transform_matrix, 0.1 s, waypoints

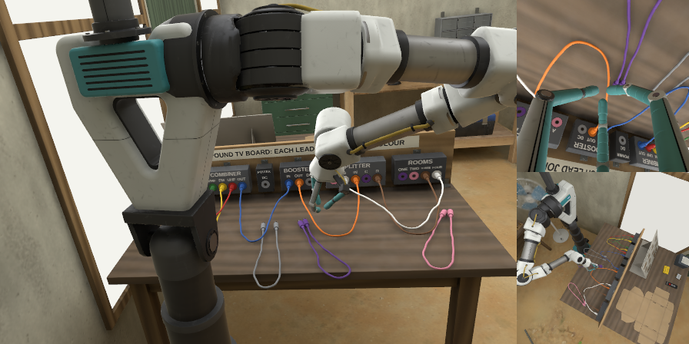R 434 -199 91, 40 18 -90, -14 98 14, 14, tips 0 -14 200, 12 7 199, -12 7 199. Base. Camera -497 -338 616, 87 29 -40, 27 -96 -11
matrix: -0.906 -0.138 0.401 0.434 -0.069 0.981 0.182 -0.199 -0.418 0.137 -0.898 0.091; gripper: 0.014; thumb: 0.000 -0.014 0.200; index: 0.012 0.007 0.199; middle: -0.012 0.007 0.199
base: 0.000 0.000 0.000

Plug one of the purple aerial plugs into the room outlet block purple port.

matrix: -0.857 0.033 0.514 0.382 0.165 0.963 0.212 -0.178 -0.488 0.267 -0.831 0.061; gripper: 0.015; index: 0.012 0.007 0.200
